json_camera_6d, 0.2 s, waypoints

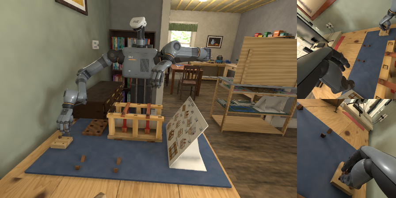R -488 194 890, -5 94 34, -3 34 -94, 9, tips 16 32 123, 24 56 125, 6 59 125, -13 50 121. L 48 -82 810, -5 94 33, 64 -22 73, 36, tips 17 -21 124, 26 -73 125, 6 -73 125, -15 -73 121. Base. Camera 1322, 5 -94 -34
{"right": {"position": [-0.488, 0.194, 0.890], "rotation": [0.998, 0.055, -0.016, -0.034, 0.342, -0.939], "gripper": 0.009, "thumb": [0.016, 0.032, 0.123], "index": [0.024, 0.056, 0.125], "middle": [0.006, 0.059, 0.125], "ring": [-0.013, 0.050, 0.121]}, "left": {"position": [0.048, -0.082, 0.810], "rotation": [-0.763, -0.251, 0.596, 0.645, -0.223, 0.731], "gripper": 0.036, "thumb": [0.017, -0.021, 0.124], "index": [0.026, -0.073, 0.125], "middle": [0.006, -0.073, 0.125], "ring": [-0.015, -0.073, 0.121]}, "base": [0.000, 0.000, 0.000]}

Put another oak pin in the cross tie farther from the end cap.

{"right": {"position": [-0.456, 0.156, 0.876], "rotation": [0.998, 0.048, -0.028, -0.043, 0.346, -0.937], "gripper": 0.000, "thumb": [0.018, 0.045, 0.119], "index": [0.023, 0.049, 0.122], "middle": [0.006, 0.052, 0.122], "ring": [-0.013, 0.051, 0.121]}, "left": {"position": [0.048, -0.082, 0.811], "rotation": [-0.763, -0.251, 0.596, 0.645, -0.223, 0.731], "gripper": 0.036, "thumb": [0.017, -0.020, 0.124], "index": [0.025, -0.073, 0.125], "middle": [0.006, -0.073, 0.125], "ring": [-0.015, -0.073, 0.121]}, "base": [0.000, 0.000, 0.000]}
